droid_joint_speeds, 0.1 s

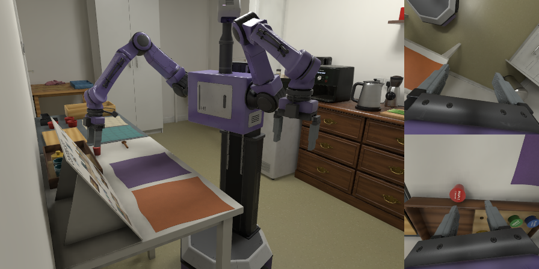R joints 146 26 -1 102 -21 -43 22, 527 -364 74, 15 -1 -99, 6 100 0, 56. L joints 157 -14 -55 114 51 -78 -42, 348 477 234, 0 0 -100, 0 100 0, 94. Torso joints 659. Base. Camera 1108 788 503, -72 -63 -31, -66 75 1

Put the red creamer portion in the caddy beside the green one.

[0.10, 0.00, -0.16, 0.12, 0.01, 0.07, 0.07, 0.41, 0.00, -0.01, 0.00, 0.01, 0.00, 0.00, 0.00, 0.00, 0.000, 0.000, 0.000, 0.00]
